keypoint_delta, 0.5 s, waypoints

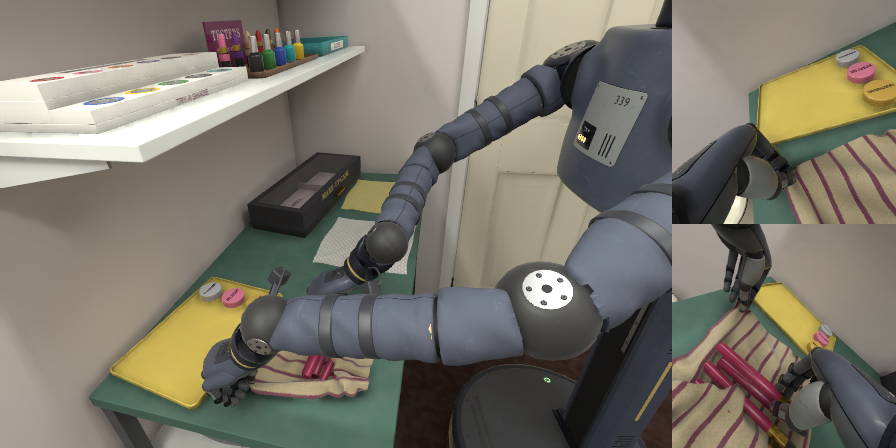R -48 529 515, -6 100 -2, -99 -5 15, 9, tips 17 33 125, 21 58 126, 4 56 126, -13 53 122, -28 52 109. L -186 528 400, 10 98 20, 99 -7 -15, 0, tips 17 -40 125, 17 -51 125, 4 -48 126, -13 -47 122, -28 -49 109. Base. Camera 1021, -3 50 87, 100 6 0

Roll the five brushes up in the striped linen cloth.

R500500500515502498485500502t500493500i500509500m500509499r500510499l500511500 L500500500t501475489i502515494m500507496r500500500l500500500 B500500500
